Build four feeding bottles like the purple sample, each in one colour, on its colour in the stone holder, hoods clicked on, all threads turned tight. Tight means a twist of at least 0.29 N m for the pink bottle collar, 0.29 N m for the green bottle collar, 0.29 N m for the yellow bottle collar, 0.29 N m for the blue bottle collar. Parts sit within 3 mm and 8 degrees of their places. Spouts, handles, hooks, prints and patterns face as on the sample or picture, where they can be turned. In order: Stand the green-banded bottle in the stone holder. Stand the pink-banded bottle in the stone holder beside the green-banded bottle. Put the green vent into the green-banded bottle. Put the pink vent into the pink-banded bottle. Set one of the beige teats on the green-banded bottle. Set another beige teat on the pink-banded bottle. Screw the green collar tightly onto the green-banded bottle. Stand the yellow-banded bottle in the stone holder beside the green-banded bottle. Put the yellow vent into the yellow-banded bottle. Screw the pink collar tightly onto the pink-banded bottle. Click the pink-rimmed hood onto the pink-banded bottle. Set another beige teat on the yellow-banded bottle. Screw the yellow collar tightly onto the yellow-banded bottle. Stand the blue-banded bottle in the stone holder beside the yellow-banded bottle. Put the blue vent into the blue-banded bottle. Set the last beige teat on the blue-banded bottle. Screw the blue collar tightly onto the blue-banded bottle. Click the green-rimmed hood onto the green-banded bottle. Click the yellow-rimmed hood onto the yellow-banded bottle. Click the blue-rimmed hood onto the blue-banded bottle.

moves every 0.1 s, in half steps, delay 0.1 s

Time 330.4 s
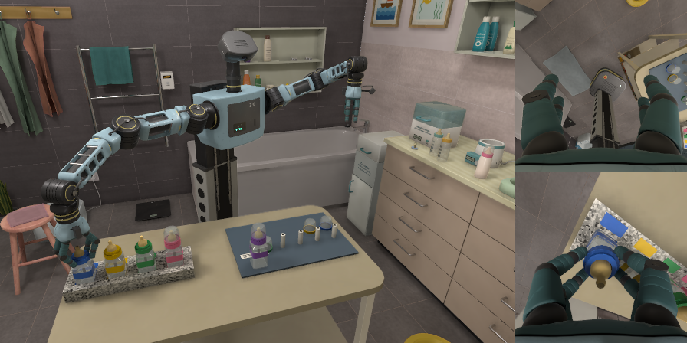C526 R366663442500600501570500571035t518474631i519525632m481526631r481475631e388589512 L606601606500600500478500402112t519566631i519434631m481434631r481566631e580574672

R501498502498636501500t500507498i500488496m500489497r500511497
R501498502500646500500t500509498i500486496m500486496r500513496e500504500
R499498503500646500500i500488497
R499498503500636500500
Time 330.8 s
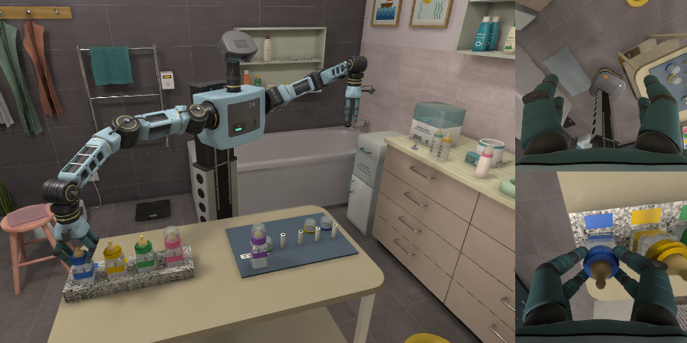C526 R366663442500600500600500508032t518475631i519523631m481525631r481477631e388589512 L606601606500600500478500402112t519566631i519434631m481434631r481566631e580574672

R499498503500614500500
R499498503500592500500
R499498503500562500500
R499498503498540501500
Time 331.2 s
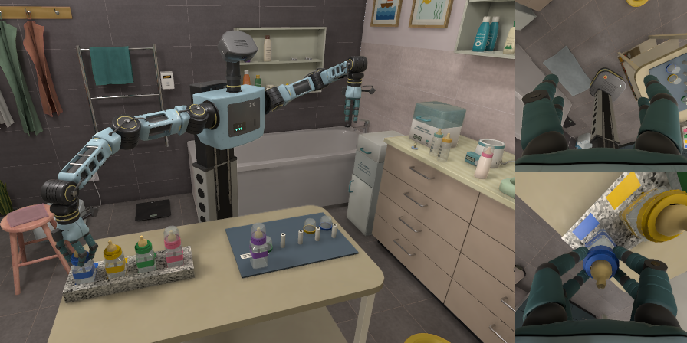C526 R366663442500600501589500454029t518477630i519522631m481525631r481475631e388589512 L606601606500600500478500402112t519566631i519434631m481434631r481566631e580574672

Rt500505499i500492498m500487497
hold
hold
hold
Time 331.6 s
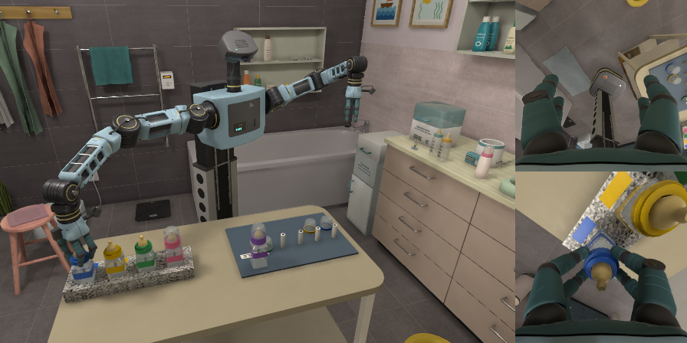C526 R366663442500600500584500446027t518477630i519520630m481527631r481475631e387589513 L606601606500600500478500402112t519566631i519434631m481434631r481566631e580574672

R497498499t500502499i500497499m500493498r500507498
R497496499t500499500i500501500m500499500r500501500
R497492499t500498500i500502500m500502500r500498500
R497488499t500496500i500505500m500504500r500496500
R497482499t500492501i500512501m500506500r500493500
R499474503i500514501m500506500r500493500
